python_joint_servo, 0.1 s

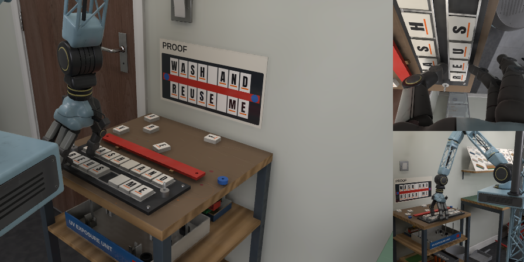R joints 10 42 27 130 -54 11 -101, 543 160 41, 5 16 -99, -96 27 -1, 46, tips 0 -36 176, 30 94 176, 0 33 178, -30 95 176. Torso joints 553. Base. Camera -215 -483 524, 85 34 -40, 38 -92 2
arm.servo_j([0.174, 0.738, 0.473, 2.262, -0.947, 0.198, -1.764])
arm.gripper.move(0.046)
arm.move_thumb(0.000, -0.036, 0.176)
arm.move_index(0.030, 0.094, 0.176)
arm.move_middle(0.000, 0.033, 0.178)
arm.move_ring(-0.030, 0.095, 0.176)
torso.move(0.553)
base.move(0.000, 0.000, 0.000)

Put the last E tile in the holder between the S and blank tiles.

arm.servo_j([0.237, 0.724, 0.544, 2.256, -0.911, 0.260, -1.799])
arm.gripper.move(0.050)
arm.move_thumb(0.000, -0.038, 0.176)
arm.move_index(0.030, 0.111, 0.167)
arm.move_middle(0.000, 0.036, 0.178)
arm.move_ring(-0.030, 0.111, 0.168)
